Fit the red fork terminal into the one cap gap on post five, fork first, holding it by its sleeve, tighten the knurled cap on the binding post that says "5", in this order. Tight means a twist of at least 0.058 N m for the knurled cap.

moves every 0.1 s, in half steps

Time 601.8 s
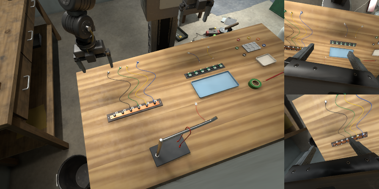C560 R445631358500600500598500521110e413540408 L552616410500600500598500522110e608517428

hold
B495500504
B482500515
B467499529
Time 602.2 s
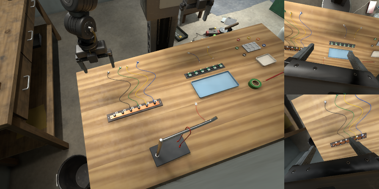C560 R448632359500600501597500524110e414540409 L553617414500600501597500525110e608517432

R502494510 L500496512 B455498540
L502496514 B449498544
B451498541
B461499533
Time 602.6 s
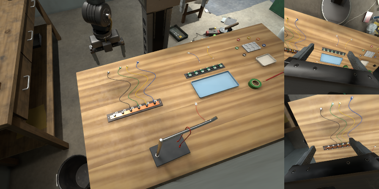C560 R459630372500600499593500536110e420540414 L556616440500600499593500537110e609517461

B477499520
hold
R500504492
R502502496 L502502494
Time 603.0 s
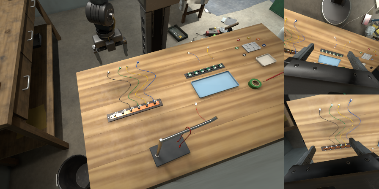C560 R461632372500600500592500538110e421540416 L557616442500600500592500539110e609517470

hold
hold
hold
hold
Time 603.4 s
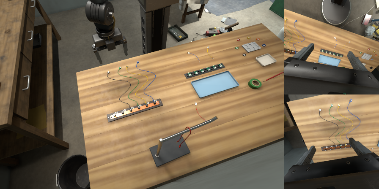C560 R461631373500600500592500538110e421540416 L556616443500600500592500539110e608517470

hold
R498504492494500494496
R492504488488500488489
R486508482482500480500
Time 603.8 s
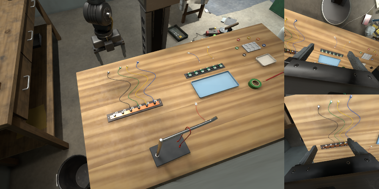C560 R460632371505600495592497538099e417543417 L557616443500600500592500539110e609517470

R484512476478500476492
R483516470475500475500
R485516466473500475492
R489518464469500475500
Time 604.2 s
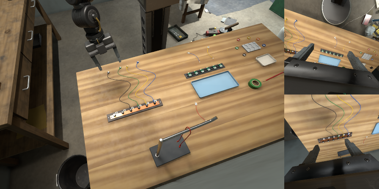C560 R457635365522595478591488540083e402556424 L556616443500600500592500539110e609517470

R491520464469500477493
R495524462468502477500
R499526458468502477491
R507534452468502479500
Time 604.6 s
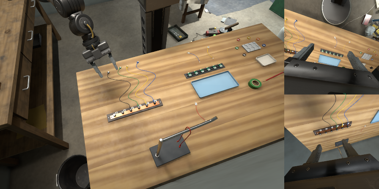C560 R456640357537583458589482543067e390580431 L556616443500600500592500539110e609517470

R515536446468500481490
R527540439468500483500
R537540435468502485491e506582502
R547538433470502489500e520588488
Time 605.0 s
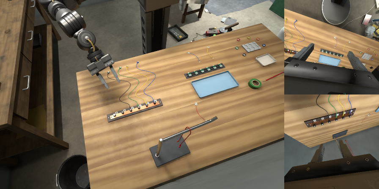C560 R461648345545567442587482546048e389602433 L556616443500600500592500539110e609517470

R557536433472500491492
R567534431474498491500
R575534428476498495493
R583530428476496497500
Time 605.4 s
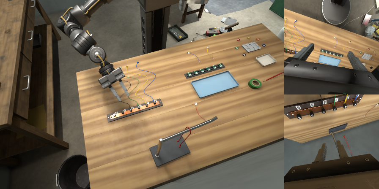C560 R475655331549554432585486550033e399625427 L556616443500600500592500539110e608517470

R589524430478496498494
R589518434480496500500
R591516436482494502494
R593512438482494502500
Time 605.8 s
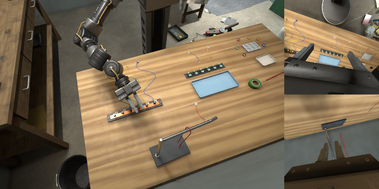C560 R493659317552545428583493555021e416640417 L556616443500600500592500539110e608517470

R595508440482494504495
R595504442482494504500
R595502444484492506497
R587504444486494506500
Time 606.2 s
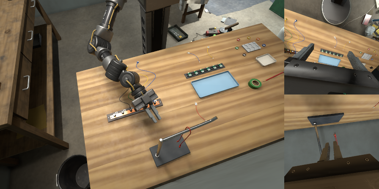C560 R512660306555539426580502560013e434646408 L556616443500600500592500539110e608517470

R579508444488496504500
R561514449492498502500
R547516453496498502500
R529514463
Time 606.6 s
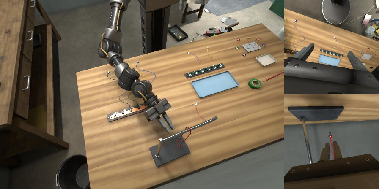C560 R525662296556536425578507562013e450646401 L556616443500600500592500539110e608517470

R515512474
R506508486
hold
hold
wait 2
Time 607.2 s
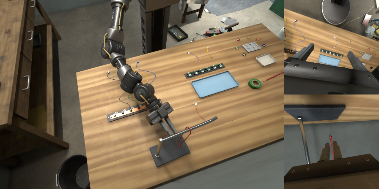C560 R526664293555536425579507561013e454645399 L556616443500600500592500539110e609517470

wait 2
R506504492498498498500
R512510484
R518514478498496500500
R517512476
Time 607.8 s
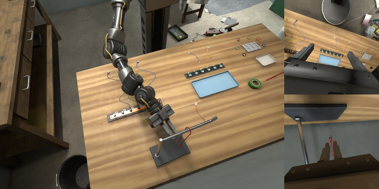C560 R528665290557535425578507562013e458644397 L556616443500600500592500539110e609517470

R518512480500498500500
R514508486
R508504492
R504500494
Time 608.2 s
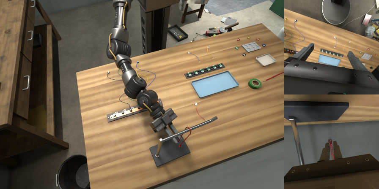C560 R531667287557535426577507563013e463641395 L556616443500600500592500539110e609517470

hold
hold
R500500500
R500500500500500500487
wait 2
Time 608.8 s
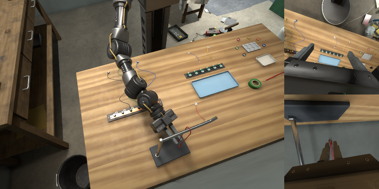C560 R531667287557535426577507563008e464641395 L556616443500600500592500539110e609517470

hold
hold
hold
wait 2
R496490510496494504500
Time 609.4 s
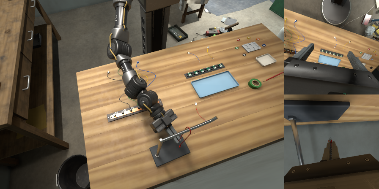C560 R531667287558535426577507563003e464641395 L556616443500600500592500539110e609517470

R494480522490488508500
R489466534484482512500
R489460542480478516500
R489450542476476518500
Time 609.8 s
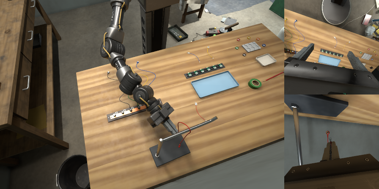C560 R529660293563533430567522571003e455641396 L556616443500600500592500539110e609517470

R491448540476476520500
R495440532476476520500
R497434526476476522500e458456489
R500428522476476522500
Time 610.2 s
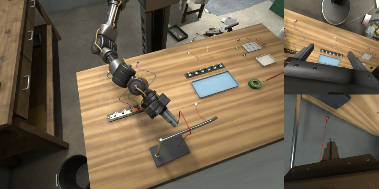C560 R528648300569532435551543575003e445636396 L556616443500600500592500539110e609517470

R500426518479478524500
R502422516479478524500
R504418514477478524500
R506412510477480524500
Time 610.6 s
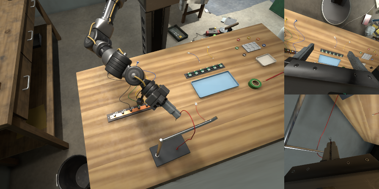C560 R528633303573534440531562572003e441626393 L556616443500600500592500539110e609517470

R510408506477482524500
R512402500477484524500
R516398494477486524500
R524398484478488522500
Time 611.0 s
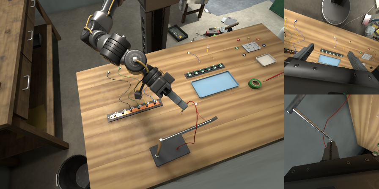C560 R531613302573536443512576563003e443612388 L556616443500600500592500539110e608517470

R531398473480492520500
R539406463484500520500
R543416453488506520500
R547430443494514520500
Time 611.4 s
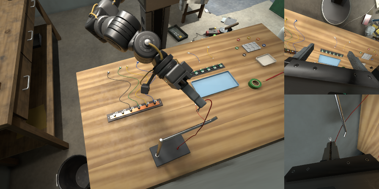C560 R538596294568541439500583556003e456595382 L556616443500600500592500539110e608517470

R549446437498520518500
R553462441500526518500
R555474447500528516500
R551482467500522512500
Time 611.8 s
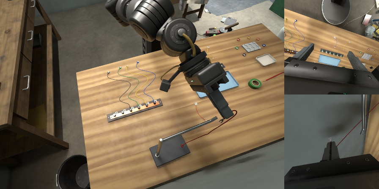C560 R549588283553548430500583556003e480577382 L556616443500600500592500539110e608517470

R544490487500512508500
R538494497500508506500
R534490495498506502500
R540492501500504502500e571474527
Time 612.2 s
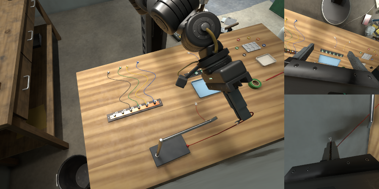C560 R556586282548549427500583556003e497569386 L556616443500600500592500539110e608517470

R556500521500498504500e542498513
R569506539500490506500e512524498
R553498547496482506500
R527498553494474506500
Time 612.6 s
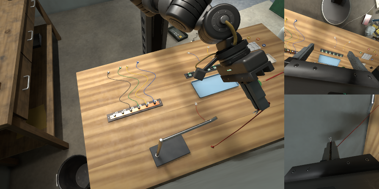C560 R568586289552550430492584554003e501571387 L557616443500600500592500539110e609517470

R503500560492466508500
R489502562492464508500
R487500560494464508500
R489502556494468508500
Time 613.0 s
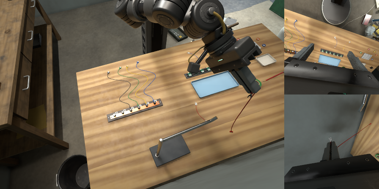C560 R566586301563550441476586546003e487579382 L556616443500600500592500539110e609517470

R493500542496476508500
R495502528498484504500
R496500512500490502500
R498502504
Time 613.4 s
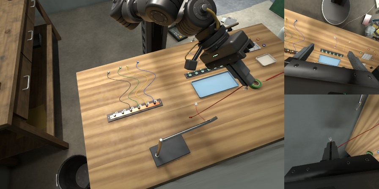C560 R565586305568551447469585542003e483581382 L556616443500600500592500539110e609517470

hold
hold
hold
hold
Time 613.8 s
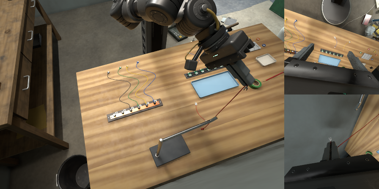C560 R565586306568551447468585542003e483580382 L556616443500600500592500539110e609517470

hold
hold
hold
hold
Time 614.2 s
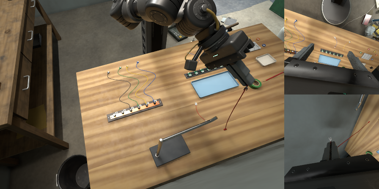C560 R565586305568551447469585542003e483580382 L556616443500600500592500539110e609517470

hold
hold
hold
hold
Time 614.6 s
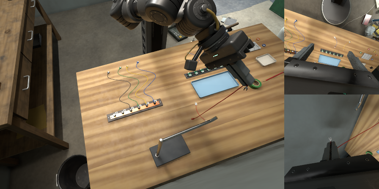C560 R565586305568551447469585542003e483580382 L556616443500600500592500539110e609517470

hold
hold
hold
hold
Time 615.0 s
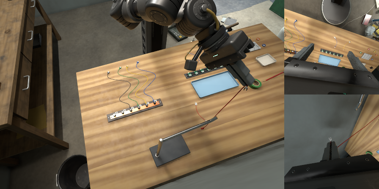C560 R565586305568551447469585542003e483580382 L556616443500600500592500539110e609517470

hold
hold
hold
hold
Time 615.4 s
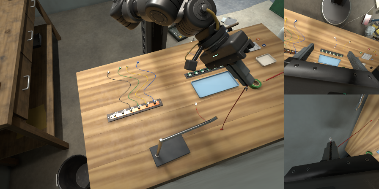C560 R565586305568551447469585542003e483580382 L556616443500600500592500539110e609517470

R482500512494496504500
R462500523488492510500
R437502535480488514500
R423500544476484518500
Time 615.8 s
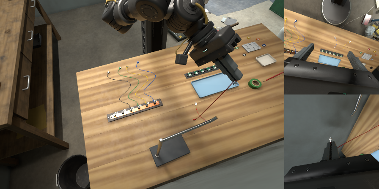C560 R557586310567551446460586531003e475584381 L556616443500600500592500539110e609517470

R413502548472482521500
R413500550472482521500e394512510
R413504552472482523500e392504516
R411502552470480523500e386492524
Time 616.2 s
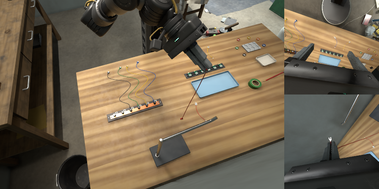C560 R540587320566550444445583509003e454588383 L556616443500600500592500539110e609517470

R411502552470480523500e391490530
R409500552472480523500
R411502554472480523500
R413502552472480523500
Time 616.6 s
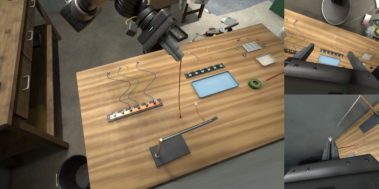C560 R522587331566548442433573485003e434587389 L556616443500600500592500539110e609516469

R411502552472482521500
R409500552474484519500
R407502554478488514500
R403500556484492510500
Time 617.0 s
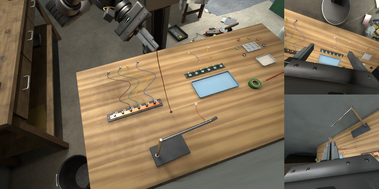C560 R504588341566546440428561468003e415589400 L556616443500600500592500539110e609516469

R401500558490498504500
R399500558492500500500
R397500558494502498500
R395500560494502498500
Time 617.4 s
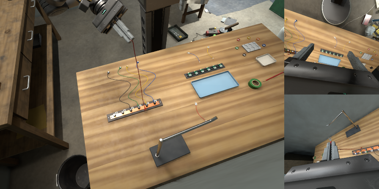C560 R484588353565543437427559465003e397590420 L556616443500600500592500539110e609517469

R395500560494502498500
R397500560494502498500
R397500560494502498500
R399504560494502498500e463474657
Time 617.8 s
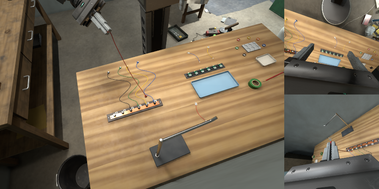C560 R464588365564540434427558464003e382583451 L556616443500600500592500539110e609516469

R409514554498500500500
R423528546504498502500
R447554529514496506500
R466578517522492510500
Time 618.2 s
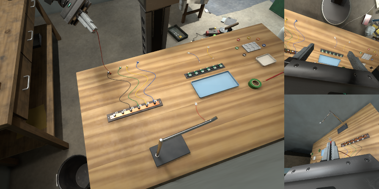C560 R450596373564544437426558466003e379581472 L556616443500600500592500539110e609516469

R486598506530488513500
R498608502534488515500
R502612500534488517500
R502614500532486519500e509506430
